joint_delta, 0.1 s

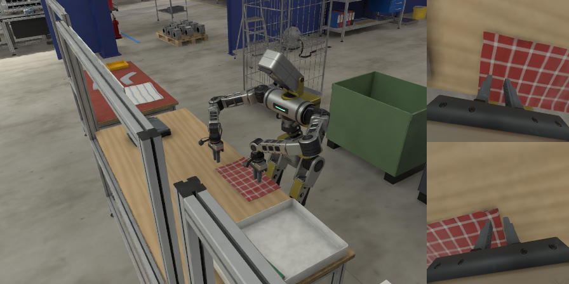R joints 69 46 -80 104 -104 86 62, 430 -187 868, 0 4 -100, -10 -99 -4, 25. L joints 95 36 -111 114 -94 72 -109, 377 122 883, -1 0 -100, -11 -99 0, 26. Torso joints 416. Base. Camera 1315 1222 1977, -45 -73 -51, -83 55 -6

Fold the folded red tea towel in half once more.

R497537525519534477471502 L512464512532504510571500 B500500500
